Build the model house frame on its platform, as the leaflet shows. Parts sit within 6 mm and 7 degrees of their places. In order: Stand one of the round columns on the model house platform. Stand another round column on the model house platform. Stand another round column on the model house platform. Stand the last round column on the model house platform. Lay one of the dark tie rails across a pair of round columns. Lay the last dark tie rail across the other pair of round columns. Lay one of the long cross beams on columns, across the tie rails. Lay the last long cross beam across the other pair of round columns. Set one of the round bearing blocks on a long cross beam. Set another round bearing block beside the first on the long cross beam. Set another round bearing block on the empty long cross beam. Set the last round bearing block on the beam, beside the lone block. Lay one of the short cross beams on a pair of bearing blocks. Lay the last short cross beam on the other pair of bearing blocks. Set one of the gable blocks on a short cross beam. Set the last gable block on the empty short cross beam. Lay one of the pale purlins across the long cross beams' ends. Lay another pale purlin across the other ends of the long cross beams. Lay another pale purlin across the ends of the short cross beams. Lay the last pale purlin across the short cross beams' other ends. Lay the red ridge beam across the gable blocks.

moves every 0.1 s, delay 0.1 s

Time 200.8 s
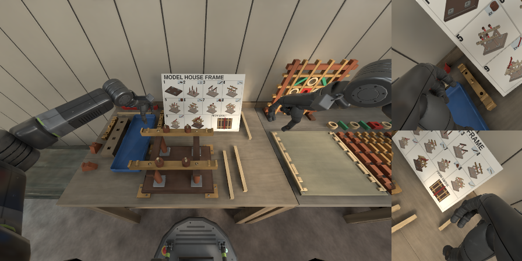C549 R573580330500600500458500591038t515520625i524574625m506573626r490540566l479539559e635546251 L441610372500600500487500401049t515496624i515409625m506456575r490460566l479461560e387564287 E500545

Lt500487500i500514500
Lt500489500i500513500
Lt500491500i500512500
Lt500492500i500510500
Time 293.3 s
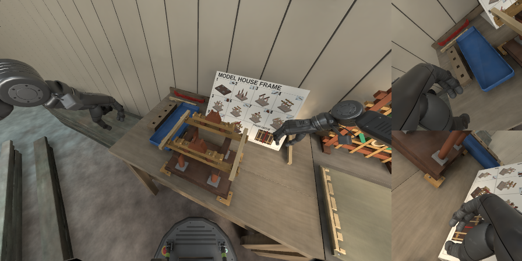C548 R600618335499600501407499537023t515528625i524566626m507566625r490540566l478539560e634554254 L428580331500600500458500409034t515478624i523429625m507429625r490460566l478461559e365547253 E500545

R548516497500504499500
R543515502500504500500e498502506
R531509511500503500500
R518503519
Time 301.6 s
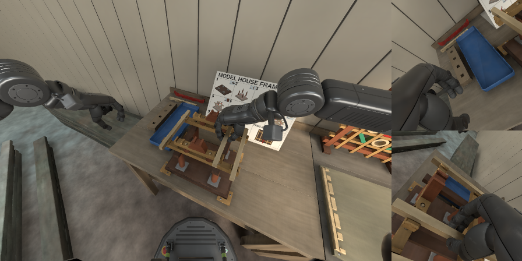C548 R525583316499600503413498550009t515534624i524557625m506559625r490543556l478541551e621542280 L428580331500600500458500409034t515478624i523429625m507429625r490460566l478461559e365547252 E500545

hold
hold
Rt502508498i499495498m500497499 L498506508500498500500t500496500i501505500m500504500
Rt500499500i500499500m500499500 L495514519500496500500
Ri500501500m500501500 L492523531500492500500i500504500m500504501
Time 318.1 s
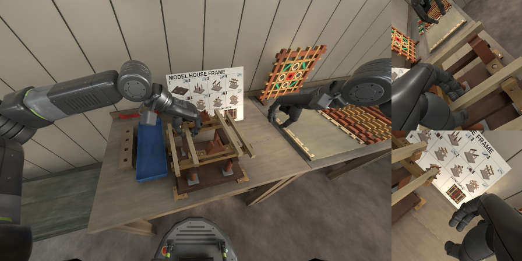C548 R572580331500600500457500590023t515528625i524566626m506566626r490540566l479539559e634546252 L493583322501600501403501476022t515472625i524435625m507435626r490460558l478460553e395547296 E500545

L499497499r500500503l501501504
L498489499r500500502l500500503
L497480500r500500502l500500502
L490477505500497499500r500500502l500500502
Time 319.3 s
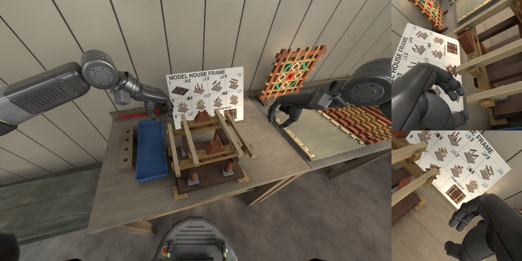C548 R572580331500600500457500590023t515528625i524566626m506566626r490540566l479539559e634546252 L467582339502600501416502445023t515472625i524434625m507434626r490460566l479461559e382546284 E500545

L458527526500482501500
L458526526500484500500
L459525525500486500500
L466520521500490500500
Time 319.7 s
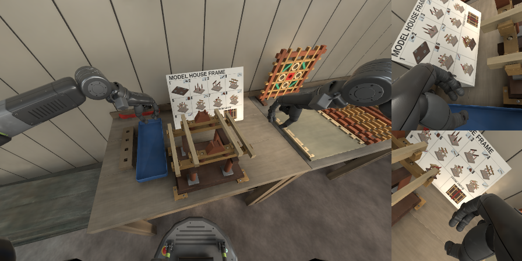C548 R572580331500600500457500590023t515528625i524566626m506566626r490540566l479539559e634546252 L450593349501600501432501427023t515472625i524434625m507434626r490460566l479461559e377551278 E500545

L474514516
L486506509501498500500
hold
hold
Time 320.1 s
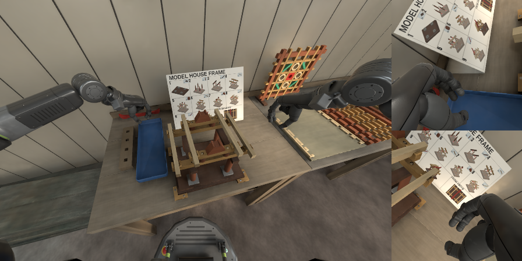C548 R572580331500600500457500590023t515528625i524566626m506566626r490540566l479539559e635546252 L442598355501600501437501422023t515472625i524434625m507434626r490460566l479461559e376553276 E500545

hold
L500499499
hold
L500499499
L501499499
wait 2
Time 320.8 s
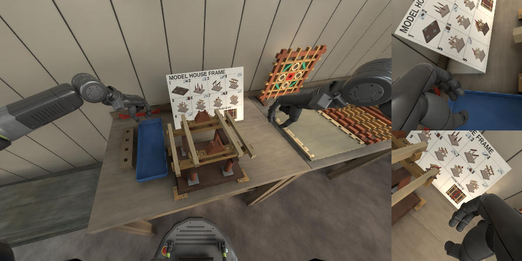C548 R572580331500600500457500590023t515528625i524566626m506566626r490540566l479539559e634546252 L442598355501600501437502422023t515472625i524434625m507434626r490460566l479461559e376553276 E500545

hold
Lt506495500i499496500m498503500
Lt507487497i499493501m498506498
Lt507486496i499493501m499506498
Lt505486495i499493501m500506498
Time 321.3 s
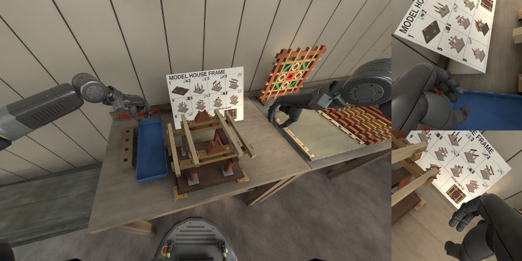C548 R572580331500600500457500590023t515528625i524566626m506566626r490540566l479539559e634546252 L442598355501600501437501422015t521464623i523429626m505438625r490460566l479461559e376553276 E500545

Lt505486493i498493500m500506497
Lt504486493i498493500m500506497
Lt503487492i498493500m500506497
Lt503488492i499493500m500506497
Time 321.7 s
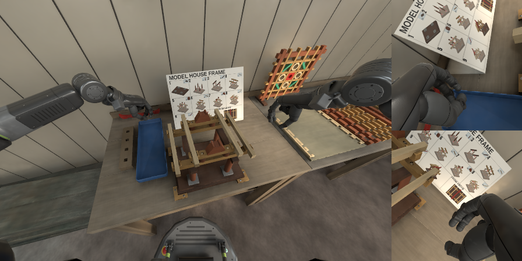C548 R572580331500600500457500590023t515528625i524566626m506566626r490540566l479539559e634546252 L442598355501600501437502422000t526447615i521420626m505446621r490460566l479461559e376553276 E500545

Lt502488491i500493500m500506497
Lt502489491i500493500m500505497
Lt501491493i500493500m500505497
Lt501493494i500494499m500505496
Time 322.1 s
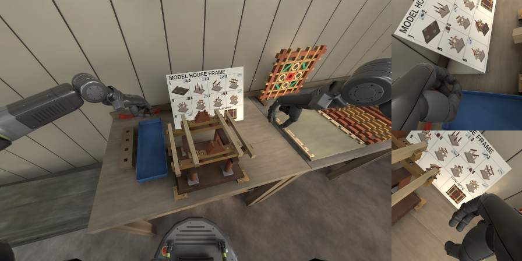C548 R572580331500600500457500590023t515528625i524566626m506566626r490540566l479539559e634546252 L442598355501600501437502422000t529432605i521411626m505453618r490460566l479461559e376553276 E500545

Lt501494496i500494499m500505496
L494501502500499500500t501495497m500505496
L485504506500497500500t501495497i500498500m500505496
L474508513500493500500t500495497i500499500m500505496e497499496
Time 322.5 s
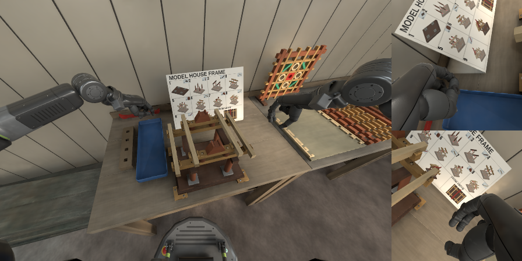C548 R572580331500600500457500590023t515528625i524566626m506566626r490540566l479539559e634546252 L441599355501600501438501422000t530425600i521405626m505459613r490460566l479461559e376554276 E500545

L463512518500489500500t501493493i500499500m500505496
L456514522500486500500t502496493i500499500m500504495
L453514523500484500500t503499498i500499500m500504496
L454514523500483500500t503501500i500499500m500504495
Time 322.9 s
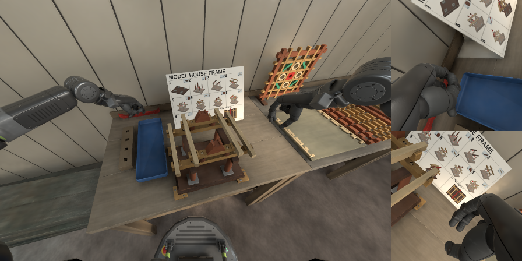C549 R572580331500600500457500590023t515528625i524566626m506566626r490540566l479539559e634546252 L426603363501600501450501413000t532419593i521403626m505465607r490460566l479461559e375554274 E500545

L454515523500482501500t502501499i500499500m500504495
L454515523500482501500t501500499i500499500m500504495
L454515523500482501500t501500499i500499500m500504495e505502507
L454516524500482500500t501500499i500498500m500503495
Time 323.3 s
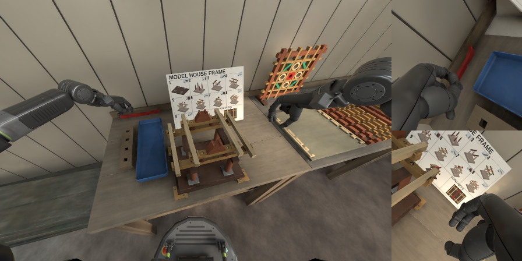C549 R572580331500600500457500590023t515528625i524566626m506566626r490540566l479539559e635546252 L408609372501600500472500404000t534419592i521402626m505470601r490460566l479461559e375556275 E500545

L455516524500483501500
L458517523500485501500i500498500m500501497
L463516520500488501500t500499499i500497500m500501498
L474516514500492500500i500497499m500500497
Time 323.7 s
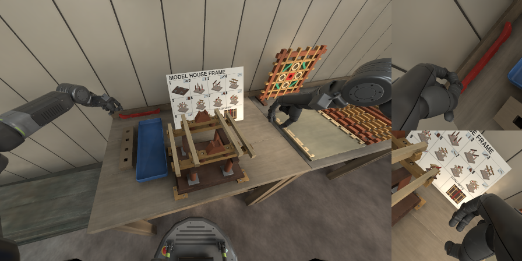C548 R572580331500600500457500590023t515528625i524566626m506566626r490540566l479539559e635546252 L391617381500600499494499400000t535419591i521399625m505472596r490460566l479461559e379558280 E500545

L485515507t500499499i500495499
L495512502t500500499
L499506500i500498500m500500498
Li500499500
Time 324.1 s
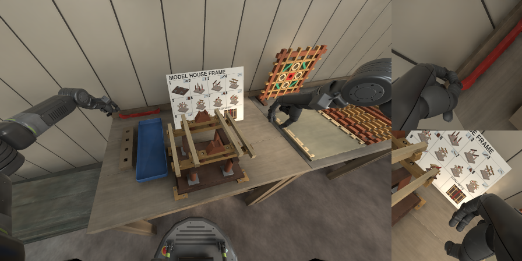C549 R572580331500600500457500590023t515528625i524566626m506566626r490540566l479539559e635546252 L385622384500600499499499400000t535419590i521394624m505472593r490460566l479461559e383562283 E500545

Lt500500499i500498499m500500498
Lm500500498
hold
L500504499t500499499m500500498
L500510499m500500498
L501514500501500500500
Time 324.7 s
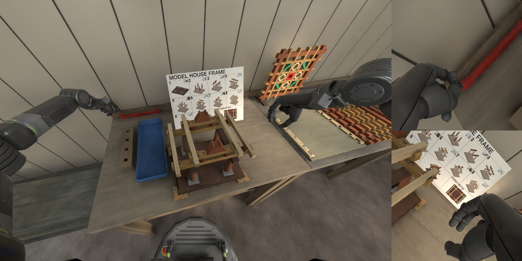C549 R572580331500600500457500590023t515528625i524566626m506566626r490540566l479539559e635546252 L385623385500600499499500400000t535419590i521395624m505472590r490460566l479461559e383562284 E500545

L500514500m500500498
L500513500t500500499
L500511498500500501500m500500498
L498505493
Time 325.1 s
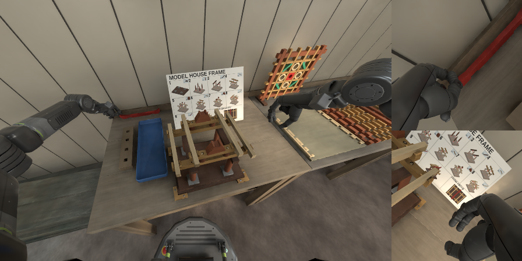C549 R572580331500600500457500590023t515528625i524566626m506566626r490540566l479539559e635546252 L385629385500600500499500400000t535418589i521395624m505472588r490460566l479461559e384565284 E500545

L494502486t500499499m500499498e489495489
L490499480
L488498478i501497499m500499498
L487498476m500500498
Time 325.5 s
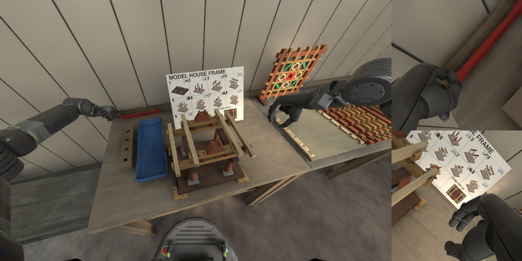C549 R572580331500600500457500590023t515528625i524566626m506566626r490540566l479539559e635546252 L383631381499600500499500400000t535418589i521395624m505471585r490460566l479461559e381564280 E500545

L488499476
L489499477i500498499m501500498
L489499479t500500499
L491499482m500499498
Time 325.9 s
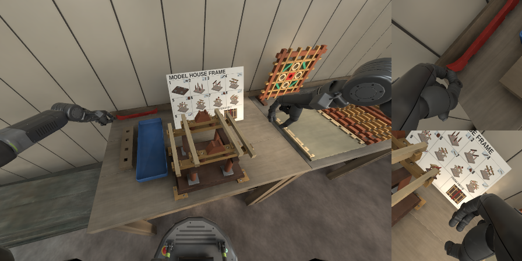C549 R572580331500600500457500590023t515528625i524566626m506566626r490540566l479539559e635546252 L379631372499600500499500400000t535418588i522392623m505471583r490460566l479461559e375563272 E500545

L494498487
L498493495m500499498
L501487500
L501481502m500499498
